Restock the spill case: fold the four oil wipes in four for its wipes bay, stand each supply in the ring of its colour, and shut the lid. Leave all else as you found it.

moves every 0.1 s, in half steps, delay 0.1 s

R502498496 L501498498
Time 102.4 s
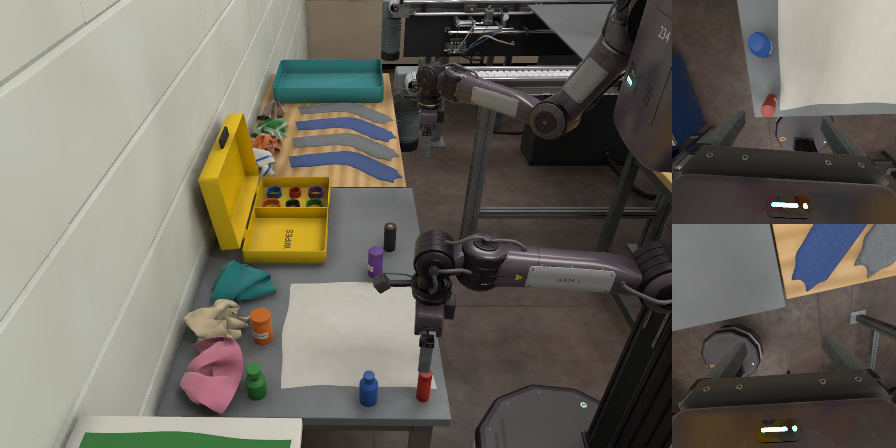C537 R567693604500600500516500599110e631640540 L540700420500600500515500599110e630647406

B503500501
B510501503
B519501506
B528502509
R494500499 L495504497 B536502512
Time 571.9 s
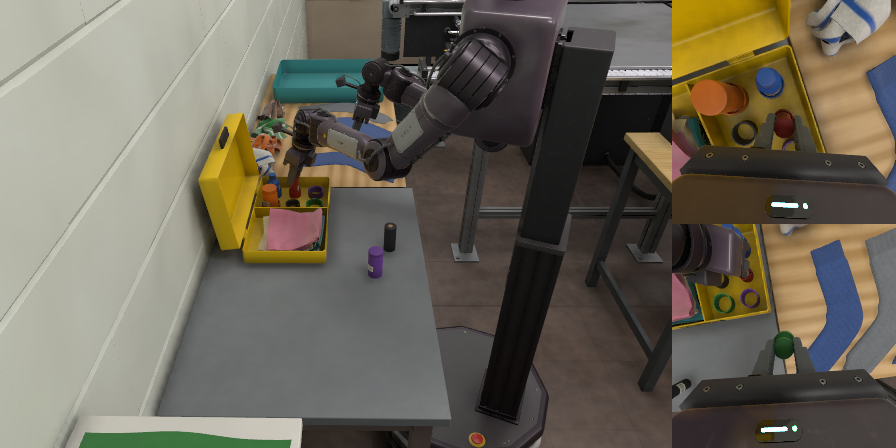C537 R513690614469595503512501599025e608667576 L467716597472595513544500590025e530651513

hold
L501498498
hold
hold
hold
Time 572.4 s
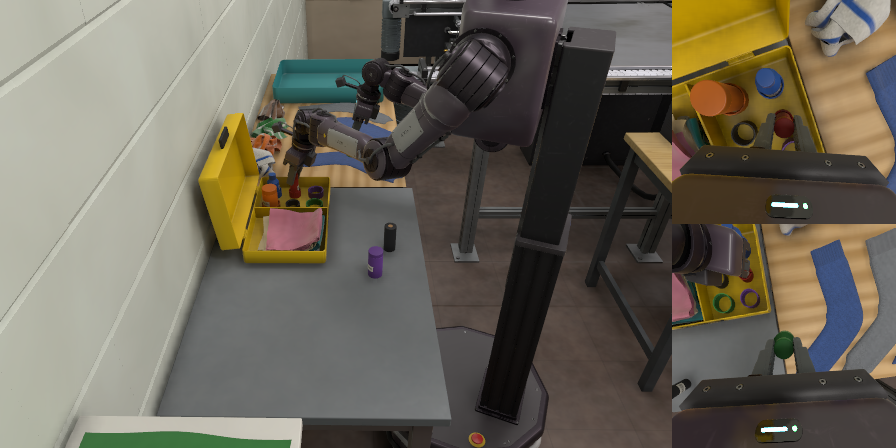C537 R513690614469595503512501599025e608667576 L467716597472595513544500590025e530651513

hold
hold
L502498496500500500510
L501498498500500500503
L501498498500500500512
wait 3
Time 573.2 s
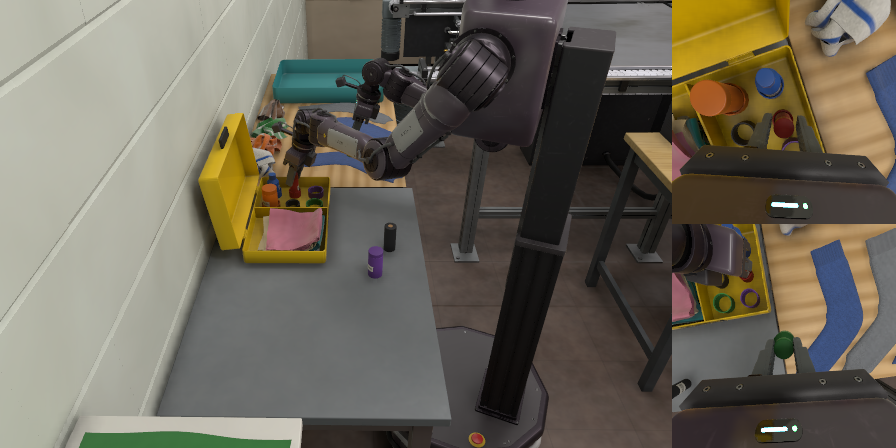C537 R513690614469595503512501599025e608667576 L467716597472595513544500590035e530651513

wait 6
L502498496
hold
hold
L502498496
hold
hold
L502486496
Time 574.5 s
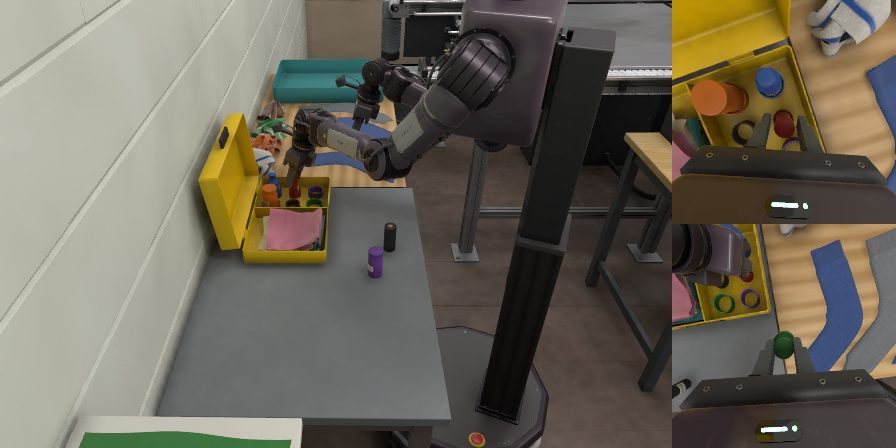C537 R513690614469595503512501599025e608667576 L467716597472595513544500590037e530651513

L505472496
L508460493
L513450488
L515442483
L518444478
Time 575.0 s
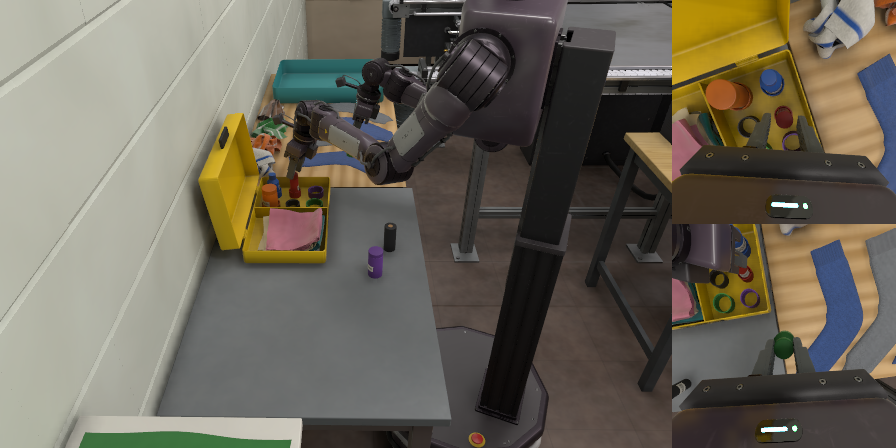C537 R513690614469595503512501599025e608667576 L469707596472595514544500590037e531653511

L518456473
L521472468500500500503
L521482464
R499498497 L522486457500500500505
L523486451
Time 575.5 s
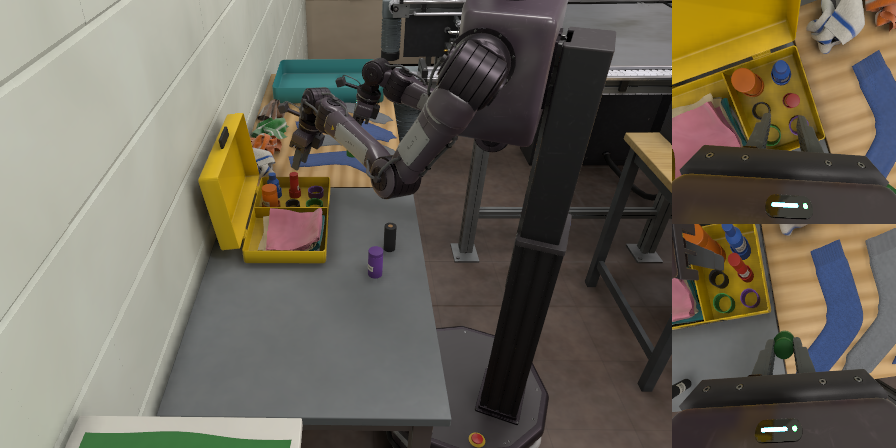C537 R513690614469595503512501599025e608667576 L474697589472595514544500590037e534658503

R500498496 L523488447
R498498495 L524490445
R497498496 L523492442
R497498496 L524494440
R497498496 L526496439498500499504
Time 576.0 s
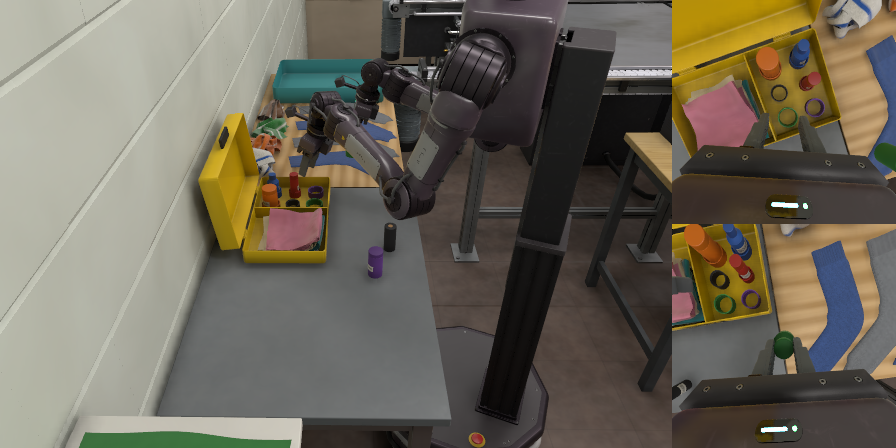C537 R512690614469595503512501599025e607667577 L479694576472595514544500590042e541663491

R496498495 L527496442
R496498494 L526496444500500500505
R495498493 L527498447
R492498489500498500500 L528500449
R487498482 L527500451500498500500
